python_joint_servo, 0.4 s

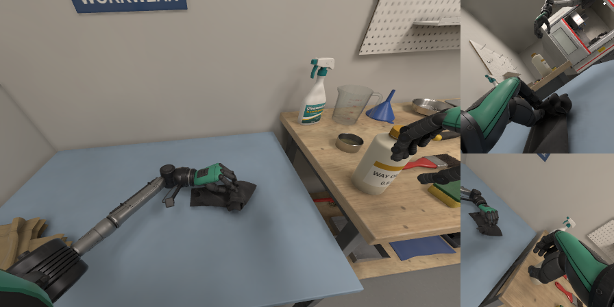R joints 67 96 -40 137 98 -51 12, 411 -213 1112, 21 15 -97, 79 55 26, 30, tips 15 24 124, 21 69 125, 4 69 125, -13 70 122, -28 72 109. L joints 28 36 -28 76 131 -65 -96, 506 112 849, 16 -75 -64, -13 62 -77, 3, tips 14 -32 124, 20 -50 125, 4 -49 127, -13 -48 121, -27 -49 109. Torso joints 252. Base. Head 14 33. Camera 138 22 1316, 75 20 -63, 24 -97 -3
right.servo_j([1.178, 1.668, -0.699, 2.383, 1.711, -0.886, 0.203])
right.gripper.move(0.030)
right.move_thumb(0.015, 0.024, 0.124)
right.move_index(0.021, 0.069, 0.125)
right.move_middle(0.004, 0.069, 0.125)
right.move_ring(-0.013, 0.070, 0.122)
right.move_little(-0.028, 0.072, 0.109)
left.servo_j([0.490, 0.628, -0.486, 1.328, 2.292, -1.132, -1.674])
left.gripper.move(0.003)
left.move_thumb(0.014, -0.032, 0.124)
left.move_index(0.020, -0.050, 0.125)
left.move_middle(0.004, -0.049, 0.127)
left.move_ring(-0.013, -0.048, 0.121)
left.move_little(-0.027, -0.049, 0.109)
torso.move(0.252)
base.move(0.000, 0.000, 0.000)
head.move(0.244, 0.574)

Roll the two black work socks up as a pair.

right.move_middle(0.004, 0.070, 0.125)
right.move_little(-0.027, 0.073, 0.109)
left.servo_j([0.425, 0.604, -0.426, 1.297, 2.347, -1.138, -1.749])
left.gripper.move(0.000)
left.move_thumb(0.017, -0.053, 0.117)
left.move_index(0.019, -0.037, 0.120)
left.move_middle(0.005, -0.041, 0.123)
left.move_ring(-0.013, -0.047, 0.121)
